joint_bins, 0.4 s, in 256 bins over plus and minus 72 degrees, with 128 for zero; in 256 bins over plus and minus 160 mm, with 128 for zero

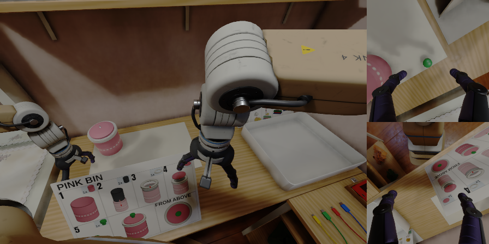R joints 111 -15 -91 90 -84 20 106, 282 32 303, 0 0 -100, 0 100 0, 126, tips 0 -74 146, 0 74 147. L joints 95 85 -125 107 -61 -8 114, 233 519 99, -1 0 -100, -100 -9 1, 92, tips 0 55 146, 0 -53 147. Torso joints 587. Base. Camera 93 31 680, 67 23 -70, 32 -95 0

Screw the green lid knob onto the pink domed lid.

128 128 128 128 128 128 128 255 128 128 128 128 128 128 121 124 125 123 138 128 127 128 128 120 128 128 140 128 128 128 128 128
